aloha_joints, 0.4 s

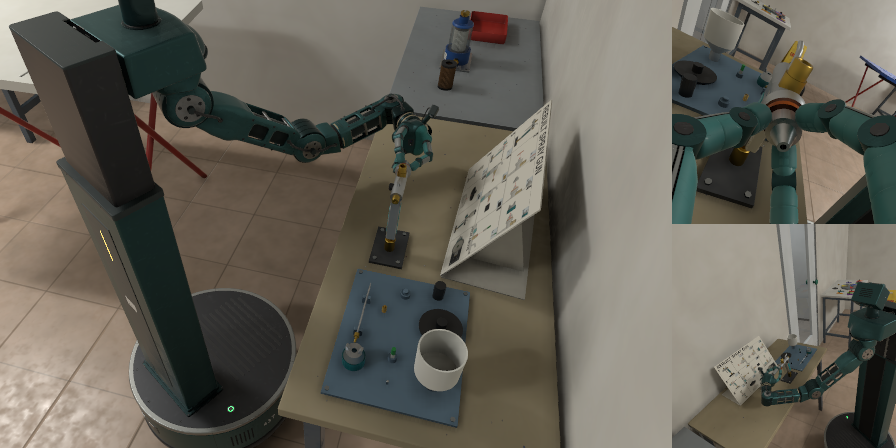R joints 18 48 54 -92 -92 170, 430 -340 971, -87 -50 -1, -50 87 -4, 20, tips 0 -19 152, 16 9 152, -16 9 153. Torso joints 517. Base. Camera -395 -894 1735, 52 49 -70, 70 -72 2
[0.307, 0.838, 0.942, -1.602, -1.610, 2.967, 0.14, 0.000, -0.019, 0.152, 0.016, 0.009, 0.152, -0.016, 0.009, 0.153, 0.517, 0.000, 0.000, 0.000]

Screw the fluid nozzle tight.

[0.323, 0.899, 0.975, -1.247, -1.783, 2.429, 0.18, 0.000, -0.022, 0.153, 0.018, 0.010, 0.152, -0.019, 0.011, 0.153, 0.517, 0.000, 0.000, 0.000]
